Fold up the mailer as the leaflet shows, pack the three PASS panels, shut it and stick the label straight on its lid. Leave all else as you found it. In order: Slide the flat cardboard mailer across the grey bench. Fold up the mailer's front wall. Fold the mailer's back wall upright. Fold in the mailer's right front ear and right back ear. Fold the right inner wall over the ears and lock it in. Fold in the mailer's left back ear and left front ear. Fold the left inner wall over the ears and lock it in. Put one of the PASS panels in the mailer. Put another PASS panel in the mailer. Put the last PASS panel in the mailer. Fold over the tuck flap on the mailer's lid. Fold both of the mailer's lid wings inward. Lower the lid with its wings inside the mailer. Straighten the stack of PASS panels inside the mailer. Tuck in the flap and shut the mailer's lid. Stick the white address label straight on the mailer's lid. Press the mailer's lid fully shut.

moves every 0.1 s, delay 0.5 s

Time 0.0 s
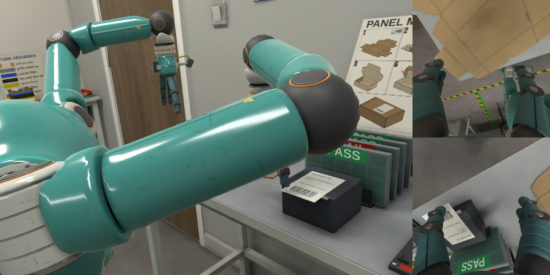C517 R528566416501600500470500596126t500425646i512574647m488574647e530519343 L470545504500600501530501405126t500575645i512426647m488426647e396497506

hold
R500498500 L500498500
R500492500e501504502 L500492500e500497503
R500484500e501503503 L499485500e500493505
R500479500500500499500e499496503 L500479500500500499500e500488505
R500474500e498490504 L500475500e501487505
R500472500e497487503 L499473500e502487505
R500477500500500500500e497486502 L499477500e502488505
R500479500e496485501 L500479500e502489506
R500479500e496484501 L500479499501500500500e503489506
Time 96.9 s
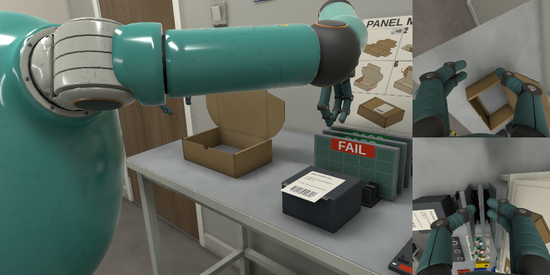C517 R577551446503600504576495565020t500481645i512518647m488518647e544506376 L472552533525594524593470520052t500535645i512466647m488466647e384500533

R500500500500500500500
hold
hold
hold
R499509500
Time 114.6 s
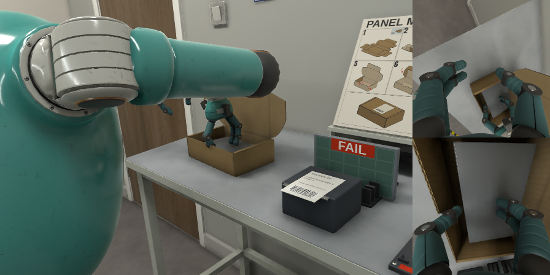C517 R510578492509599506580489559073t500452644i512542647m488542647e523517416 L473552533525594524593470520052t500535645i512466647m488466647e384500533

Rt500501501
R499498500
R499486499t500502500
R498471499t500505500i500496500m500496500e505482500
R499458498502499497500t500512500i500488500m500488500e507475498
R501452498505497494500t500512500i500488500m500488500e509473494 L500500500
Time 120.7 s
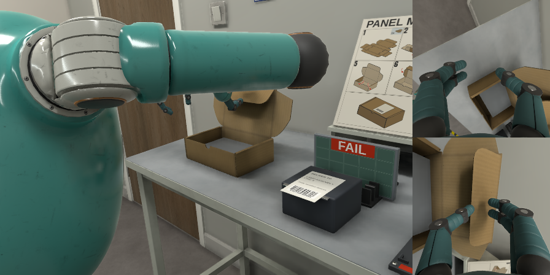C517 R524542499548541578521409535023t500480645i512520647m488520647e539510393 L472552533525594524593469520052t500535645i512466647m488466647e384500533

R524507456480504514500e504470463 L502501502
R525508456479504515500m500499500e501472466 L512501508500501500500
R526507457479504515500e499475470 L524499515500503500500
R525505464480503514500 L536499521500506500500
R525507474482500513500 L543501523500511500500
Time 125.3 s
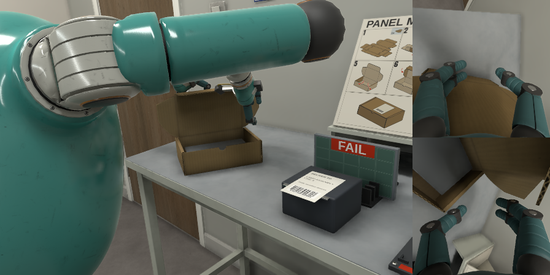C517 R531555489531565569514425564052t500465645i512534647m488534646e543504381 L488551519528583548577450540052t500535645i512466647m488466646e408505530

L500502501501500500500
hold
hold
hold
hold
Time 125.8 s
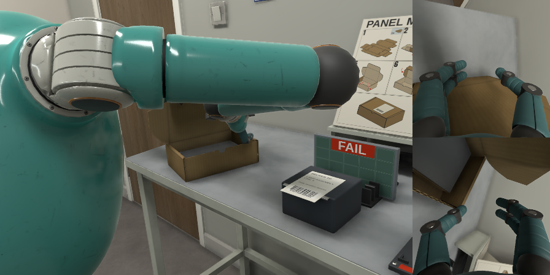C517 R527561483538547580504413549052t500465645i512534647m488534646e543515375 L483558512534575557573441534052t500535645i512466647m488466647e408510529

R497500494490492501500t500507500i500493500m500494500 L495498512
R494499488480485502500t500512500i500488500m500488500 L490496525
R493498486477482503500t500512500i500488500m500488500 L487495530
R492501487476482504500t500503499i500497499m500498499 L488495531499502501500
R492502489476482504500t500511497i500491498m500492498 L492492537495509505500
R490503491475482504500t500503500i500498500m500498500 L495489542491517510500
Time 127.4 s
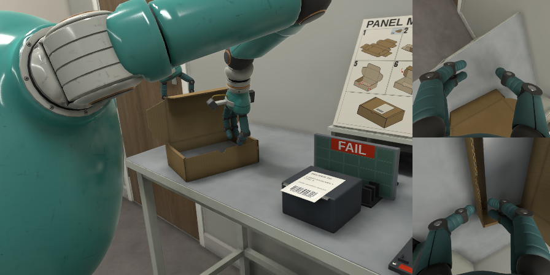C517 R516567472493597524463475589025t500479645i512520646m488520646e538484391 L475549551531593522594467507052t500535645i512466647m488466647e383495532

hold
R500500500
R500501500
R500509502 L500500500
R499517503
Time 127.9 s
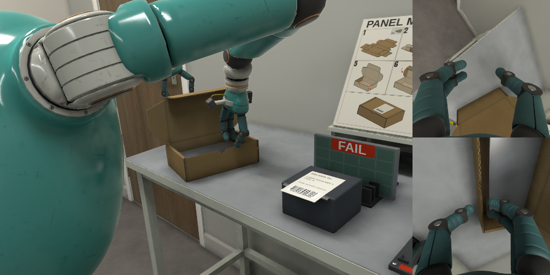C517 R515567472491598519459479589025t500478645i512520646m488521646e538484393 L475548553529594519595470503052t500535645i512466647m488466647e384495533

R499520503
R499518503
R500512502
hold
hold
Rt500504500i500496500m500497500
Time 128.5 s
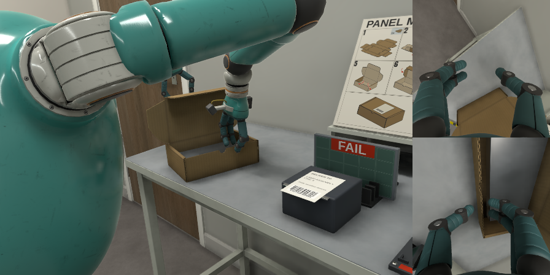C517 R515572473491598519459479589025t500478645i512520646m488521646e538487394 L475548553529594519595470503052t500535645i512466647m488466647e384495533

Ri500495500m500496500
Rt500504500
Rt500504500i500495500m500496500
Rt500504500i500495500m500496500
Rt500504500i500495500m500496500
Rt500504500i500495500m500496500
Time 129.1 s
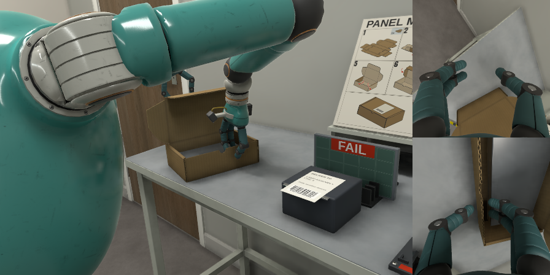C517 R515576473491598519459479589022t500480645i512519647m488519646e537490396 L475548553529594519595470503052t500535645i512466647m488466647e384495533

Rt500504500i500495500m500496500
Rt500504500i500495500m500496500
Rt500504500i500495500m500496500
Rt500502500i500496500m500496500
Rt500499500i500499500m500496500
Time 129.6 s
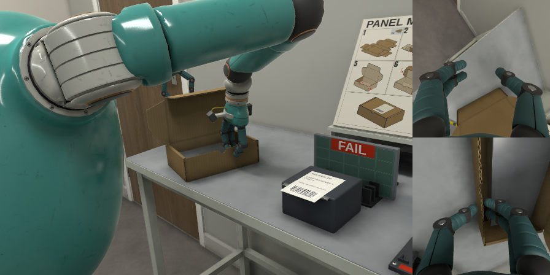C517 R515576473491598519459479589011t500485645i512512647m488514646e537490396 L475548553529594519595470503052t500535645i512466647m488466647e384495533

Ri500500499m500496500
Rt500507497i500493497m500496498
R500501500t500520491i500484493m500488494
Rt500529483i500476487m500480488
Rt500530481i500475486m500478487
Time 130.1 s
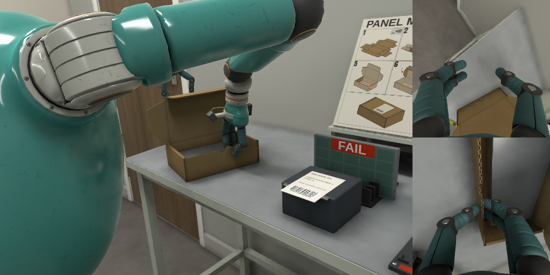C517 R515576473491598519459479589001t500489646i512507647m488508647e537490396 L475548553529594519595470503052t500535645i512466647m488466647e384495533

hold
hold
Rt500528482i500474485
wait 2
R499500499500503500500e499495501
R498500497500508500500
R496500494500512500500
R495500493500516500500
R495500493500518500500
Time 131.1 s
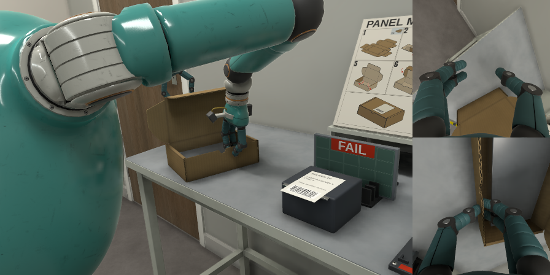C517 R515576473491598519459479589000t500492645i512506647m488506646e537490396 L475548553529594519595470503052t500535645i512466647m488466647e384495533

R494500494499518500500i500476486m500476486
R493500495499520500500
R492500496500522500500e496491505
R492500496500522500500i500478487m500474485
R491500497500523500500
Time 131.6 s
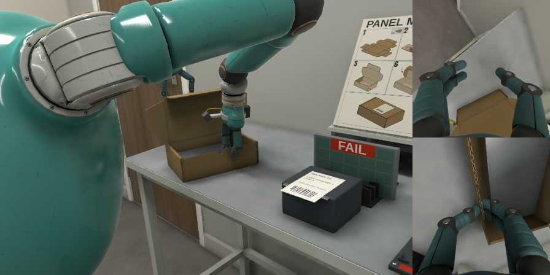C517 R513576471496598521481479596000t500492645i512504646m488508646e537487395 L475548553529594519595470503052t500535645i512466647m488466647e384495533

R491500499500523500500
R491500500500523500500
R491500501500523500500
R490500502499523500500e492496514
R491500503500521500500e491497515 Le499496500
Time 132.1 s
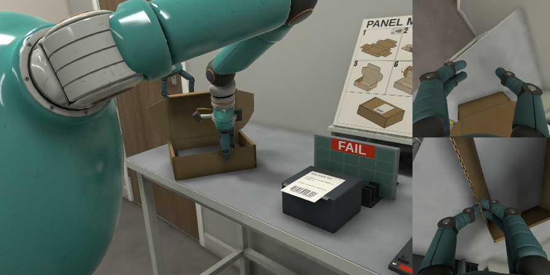C517 R510576469503598521514479597000t500492645i512503646m488509646e536483397 L475548553529594519595470503052t500535645i512466647m488466647e384495533

R492500505500520500500e492499513
R493500505500519500500i500480488m500472484e492500512
R494500505500518500500e492501512
R494500504500515500500e494501510
R496500503500511500500e495502508
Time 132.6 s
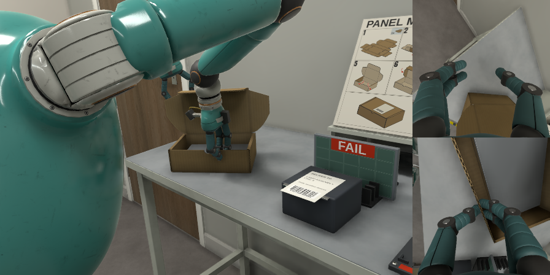C517 R504576469512598517555479581000t500492645i512503646m488509646e531482405 L475549553529594519595470503052t500535645i512466647m488466647e384495533

R498500502e497500504
hold
R500500500500501500500
hold
L500501498499499500500
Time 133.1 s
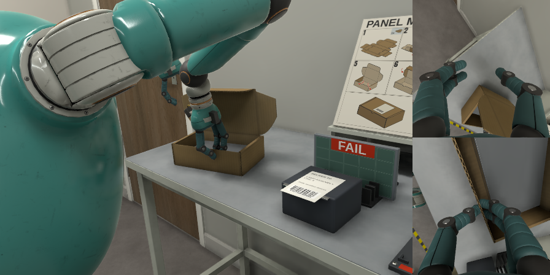C517 R501576471516598513575479563000t500492645i512503646m488509646e528482410 L475548553529594519595470503052t500535645i512466647m488466647e384494533

R500500500500503500500 L502505486491492501500
R500500501500505500500 L503510473483485501500
R500500502500508500500 L504512467479482501500
R500500502500510500500 L504513467478482502500
R501500502500512500500 L503513467478481502500
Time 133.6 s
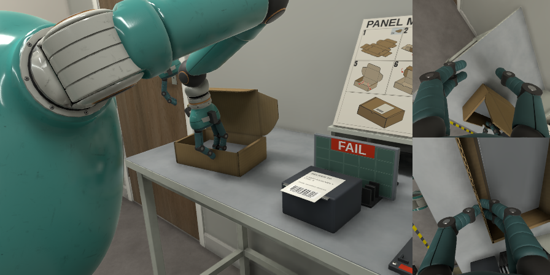C517 R501576472516598513576479561000t500492645i512503646m488509646e527482410 L475548553529594519595470503052t500535645i512466647m488466647e384494532

R501500502500511500500 L503514466478481502500
R501500501500507500500 L503513467479481502500
L503513467479481502500
R500500500 L504513466478482501500
L503513469479483501500
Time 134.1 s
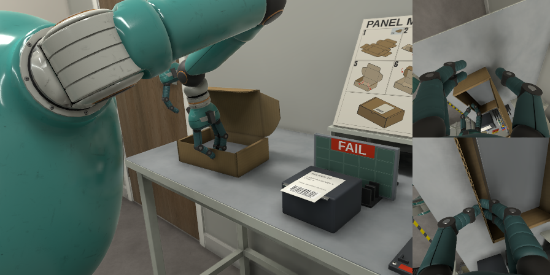C517 R501576472518598510584479550000t500492645i512503646m488509646e526483412 L477555536526596492588480543052t500535645i512466647m488466647e388499533

L501508481487489501500
hold
hold
hold
hold
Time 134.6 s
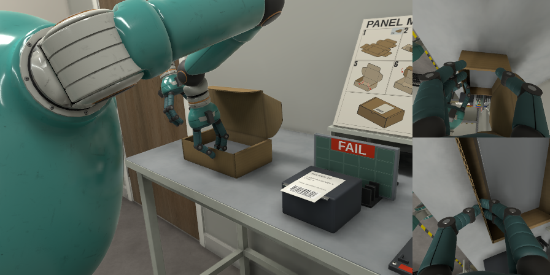C517 R501576473518598509587479545000t500492645i512503646m488509646e526483413 L479562518531588464568506573052t500535645i512466647m488466647e387506533

L510505485
Rt500521488i500484492m500478489 L518511473
Rt500508497i500494498m500492497 L514519479
Rt500499500i500501500m500501500 L505522493
Rt500498500i500502500m500502500 L500515500
Rt500497499i500503499m500503499 L498515500
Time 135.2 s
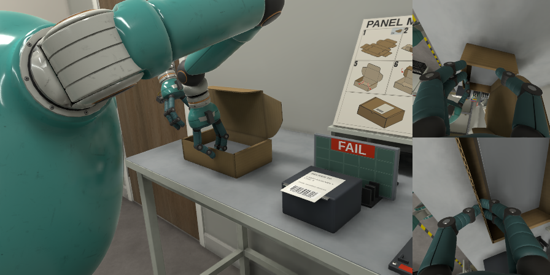C517 R501576473519598509587479545000t500492645i512503646m488509646e526483413 L481563514532587462565509575052t500535645i512466647m488466647e388507533

Rt500496499i500503499m500503499 Lt500502501
R501497501t500488500i500516499m500512499 Li500502501
R501478501t500480501i500524500m500521500 Lt500503502
R504460500t500480501i500524501m500520500e501474488 Li500503502
R516461494502496498500m500512501e506472478 Lt500504502i500504502
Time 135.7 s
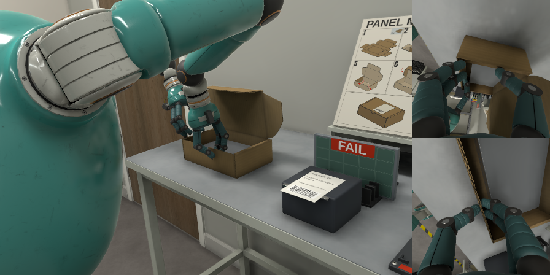C517 R501576472519598510587479544003t500490645i512507646m488512647e526483413 L485567509534586462565508575051t500533645i512464646m488466647e391510532

R530473488503491496500t500493500m500505500 Lt500505502
R540483483504488495500 L498515499i500504501
R545487481504486495500i500501500
R546488480505486495500 Lt500505501i500504501
R546488480505486494500e514494451
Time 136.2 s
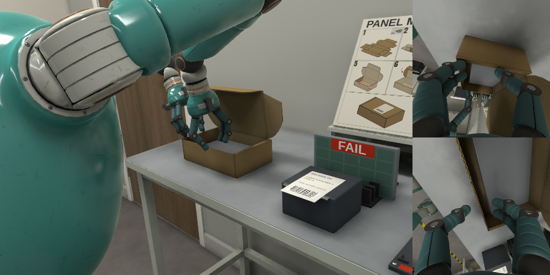C517 R503564471519597511586478546047t500468645i512531647m488533647e527475408 L485567509534586462565507575051t500533645i512464646m488466647e391510532

R546488480505486494500e510494451
R546488481505486494500e507496452 Lt500505501i500504501
R545489485505486495500e505501456 Lt500506501
R542490493504485495500 Li500504501
R537494512503481497500 Li500504501
